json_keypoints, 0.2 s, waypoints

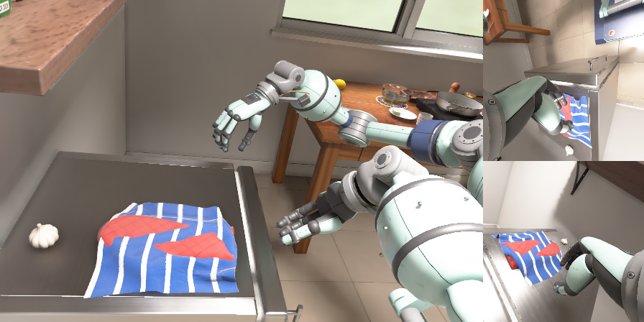R 573 -372 171, 19 10 -98, 86 46 21, 36, tips 16 21 124, 21 72 125, 4 72 125, -13 73 121. L 507 -49 175, 80 7 -59, 36 73 58, 34, tips 15 -22 124, 21 -71 125, 4 -71 125, -13 -71 122. Camera 708 428 614, -17 -84 -51, -98 11 15
{"right": {"points": [550.4, -383.9, 288.4, 549.0, -385.2, 165.2, 597.5, -359.4, 177.1], "thumb": [15.5, 21.2, 124.1], "index": [21.0, 72.4, 125.4], "middle": [4.0, 72.3, 125.2], "ring": [-12.5, 73.1, 121.5]}, "left": {"points": [410.1, -57.3, 245.8, 516.3, -29.0, 190.6, 497.1, -68.5, 159.6], "thumb": [15.1, -22.3, 124.2], "index": [21.1, -71.2, 125.1], "middle": [4.0, -70.8, 125.2], "ring": [-13.0, -71.1, 121.9]}}

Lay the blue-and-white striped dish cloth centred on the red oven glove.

{"right": {"points": [547.4, -393.2, 297.6, 545.7, -394.6, 174.3, 594.5, -368.7, 186.3], "thumb": [15.5, 21.3, 124.1], "middle": [4.1, 72.2, 125.2], "ring": [-12.5, 73.2, 121.4]}, "left": {"points": [409.8, -54.6, 258.1, 515.9, -26.1, 202.7, 496.6, -65.6, 171.6], "thumb": [14.6, -21.8, 124.3], "index": [21.0, -71.4, 125.0], "middle": [4.0, -70.7, 125.3], "ring": [-13.0, -71.2, 121.8]}}
